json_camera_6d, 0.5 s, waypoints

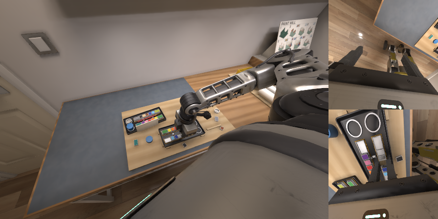R 90 114 537, 0 64 77, 32 73 -61, 18. L -394 161 144, 0 64 77, 83 -43 36, 110. Base. Head -34 50. Camera 535, 0 -64 -77
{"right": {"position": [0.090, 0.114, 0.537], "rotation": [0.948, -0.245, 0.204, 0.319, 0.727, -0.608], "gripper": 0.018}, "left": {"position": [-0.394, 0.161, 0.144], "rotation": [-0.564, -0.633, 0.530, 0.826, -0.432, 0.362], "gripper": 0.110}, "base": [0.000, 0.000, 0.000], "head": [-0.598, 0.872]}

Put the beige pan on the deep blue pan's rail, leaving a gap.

{"right": {"position": [0.092, 0.112, 0.538], "rotation": [0.948, -0.246, 0.203, 0.319, 0.726, -0.610], "gripper": 0.000}, "left": {"position": [-0.394, 0.163, 0.144], "rotation": [-0.564, -0.633, 0.530, 0.826, -0.432, 0.362], "gripper": 0.110}, "base": [0.000, 0.000, 0.000], "head": [-0.598, 0.872]}
